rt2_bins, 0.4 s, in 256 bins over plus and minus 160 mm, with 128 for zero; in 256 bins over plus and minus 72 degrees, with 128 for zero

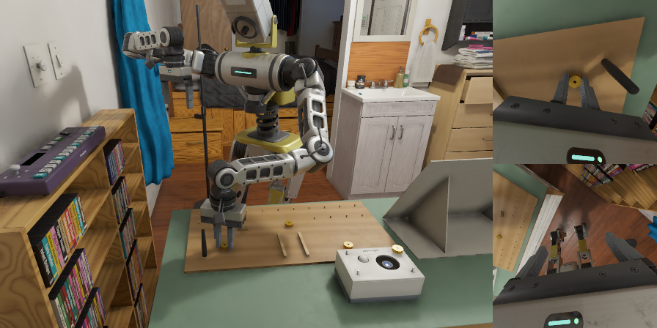R 320 -118 327, 0 0 -100, 0 -100 0, 110. L 502 253 23, 0 0 -100, 41 -91 0, 22. Base. Camera 1013 748 569, -71 -58 -40, -63 78 0

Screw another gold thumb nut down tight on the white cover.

0 128 128 128 128 128 128 0 128 128 128 128 128 128 219 128 128 128
